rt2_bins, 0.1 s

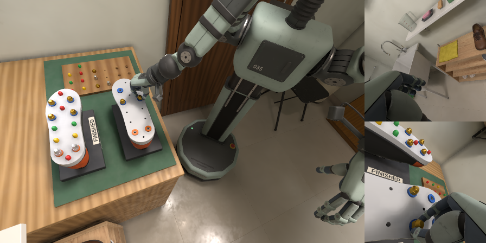R 378 -392 190, 0 0 -100, 5 -100 0, 4, tips 13 29 105, 13 53 105, 6 38 53, -8 36 47. L 545 136 380, 0 0 -100, -100 0 0, 81, tips 13 10 103, 18 -89 104, 3 -89 105, -11 -90 102. Base. Camera 750 -158 737, -53 -8 -84, -38 91 15

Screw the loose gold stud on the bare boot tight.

0 128 129 128 128 128 87 255 128 127 128 128 127 128 128 128 128 128 128 128 128 128 128 128 128 128 0 128 128 128 128 128 128 128 128 128 128 128 128 128 128 128
